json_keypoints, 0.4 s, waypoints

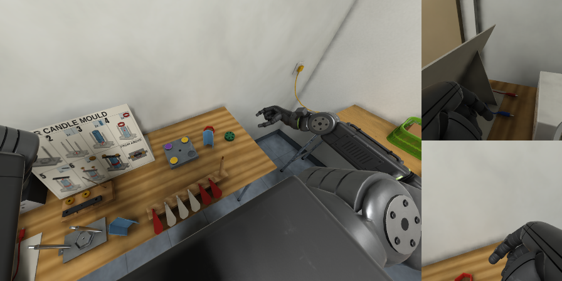R 382 -392 253, 41 71 -58, 86 -50 0, 30, tips 13 10 105, 13 68 105, 5 37 62, -8 34 55, -18 33 50. L 520 616 216, 49 39 -78, 62 -79 0, 36, tips 13 -6 105, 13 -73 105, 5 -37 62, -8 -34 55, -18 -33 50. Base. Head -27 54. Camera 118 -35 655, 53 -27 -81, -46 -89 0
{"right": {"points": [332.1, -476.8, 322.4, 360.2, -379.7, 253.1, 403.1, -404.7, 253.3], "thumb": [12.5, 10.2, 104.8], "index": [12.8, 68.3, 105.3], "middle": [5.4, 36.7, 62.2], "ring": [-8.1, 33.8, 55.1], "little": [-17.7, 32.6, 50.1]}, "left": {"points": [462.0, 569.6, 309.7, 537.7, 593.9, 215.5, 502.8, 638.0, 215.7], "thumb": [13.0, -5.9, 104.8], "index": [12.5, -72.7, 105.1], "middle": [4.9, -36.7, 62.5], "ring": [-8.5, -33.7, 55.2], "little": [-17.7, -32.8, 49.9]}, "base": [0.0, 0.0, 0.000], "head": [-0.480, 0.935]}

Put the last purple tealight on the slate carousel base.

{"right": {"points": [332.4, -476.7, 322.3, 360.4, -379.6, 253.2, 403.3, -404.5, 253.3], "thumb": [12.2, 10.7, 104.8], "index": [12.8, 68.2, 105.3], "middle": [5.4, 36.7, 62.3], "little": [-17.3, 32.5, 49.6]}, "left": {"points": [438.6, 575.7, 177.6, 513.9, 599.6, 83.0, 479.2, 643.6, 83.1], "thumb": [13.0, -5.2, 104.8], "index": [12.5, -71.7, 105.1], "middle": [4.9, -36.7, 62.8], "ring": [-8.9, -33.3, 55.3], "little": [-17.6, -32.8, 49.3]}, "base": [0.0, 0.1, 0.000]}
